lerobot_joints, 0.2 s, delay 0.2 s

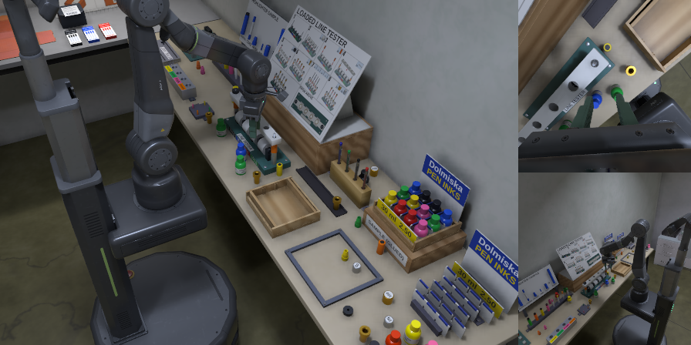R joints -8 13 110 1 58 48, 387 -17 157, -1 1 -100, -64 -77 0, 37. Torso joints 404. Base. Camera -170 -1174 1088, 33 68 -65, 89 -45 -1
{"j1.pos": -8.2, "j2.pos": 12.6, "j3.pos": 109.6, "j4.pos": 0.7, "j5.pos": 58.2, "j6.pos": 47.8, "grip.pos": 34, "t1.pos": 404.3, "forward.pos": 0.0, "left.pos": 0.0, "turn_left.pos": 0.0}

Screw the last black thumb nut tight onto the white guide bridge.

{"j1.pos": 11.4, "j2.pos": 16.4, "j3.pos": 108.4, "j4.pos": 0.2, "j5.pos": 55.6, "j6.pos": 19.3, "grip.pos": 34, "t1.pos": 404.3, "forward.pos": 0.0, "left.pos": 0.1, "turn_left.pos": 0.0}
